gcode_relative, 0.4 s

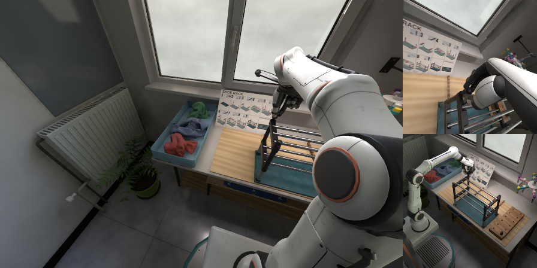R 688 -19 343, 0 -2 -100, 85 -53 1, 13, tips 20 47 176, 34 81 178, 9 82 178, -14 61 79, -31 59 72. Base. Camera 21 181 731, 70 21 -68, 29 -96 0

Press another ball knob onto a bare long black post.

G91 G1 X0.1 Y0.3 Z-6.3 A0.0 B0.0 C0.0 S0.0
